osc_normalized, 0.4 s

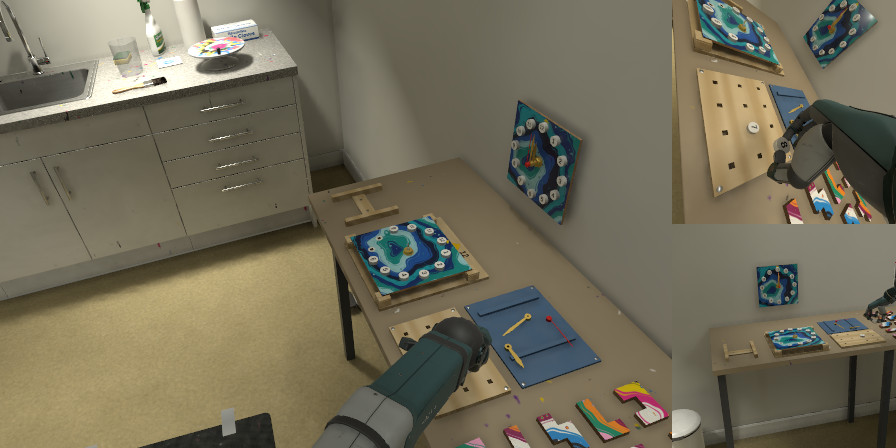R 482 -513 70, 0 0 -100, 65 -76 0, 10, tips 17 29 107, 18 63 108, 6 44 69. Base. Camera -22 -190 872, 78 -16 -61, -27 -96 -9

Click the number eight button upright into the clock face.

[0.000, 0.000, 0.000, 0.000, 0.000, 0.000, 0.85, -0.001, -0.009, -0.003, 0.003, -0.007, -0.006, 0.000, 0.000, -0.011, 0.086, 0.000, -0.001]
